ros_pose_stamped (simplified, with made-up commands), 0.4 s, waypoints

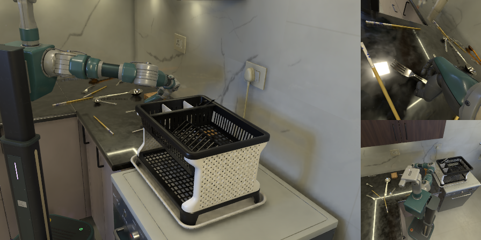R 404 -423 18, -9 1 -100, 5 100 0, 11, tips 17 28 106, 18 65 108, 7 44 74, -10 40 66, -22 39 60. Base. Camera -1191 -1003 761, 88 23 -41, 27 -96 4
pose: {position: {x: 0.4036, y: -0.4230, z: 0.0176}, orientation: {x: -0.027, y: -0.999, z: -0.003, w: 0.044}}
gripper: {position: 0.0115}
thumb: {thumb_x: 0.0171, thumb_y: 0.0281, thumb_z: 0.1062}
index: {index_x: 0.0176, index_y: 0.0654, index_z: 0.1080}
middle: {middle_x: 0.0067, middle_y: 0.0437, middle_z: 0.0738}
ring: {ring_x: -0.0097, ring_y: 0.0401, ring_z: 0.0658}
little: {little_x: -0.0215, little_y: 0.0390, little_z: 0.0597}
base: {forward: 0.0000, left: 0.0000, turn_left: 0.000}

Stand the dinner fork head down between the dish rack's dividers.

pose: {position: {x: 0.4036, y: -0.4187, z: 0.0058}, orientation: {x: -0.023, y: -0.999, z: 0.000, w: 0.042}}
thumb: {thumb_x: 0.0170, thumb_y: 0.0279, thumb_z: 0.1062}
index: {index_x: 0.0172, index_y: 0.0656, index_z: 0.1080}
middle: {middle_x: 0.0067, middle_y: 0.0437, middle_z: 0.0739}
ring: {ring_x: -0.0098, ring_y: 0.0403, ring_z: 0.0659}
little: {little_x: -0.0214, little_y: 0.0390, little_z: 0.0598}
base: {forward: -0.0001, left: 0.0001, turn_left: 0.000}
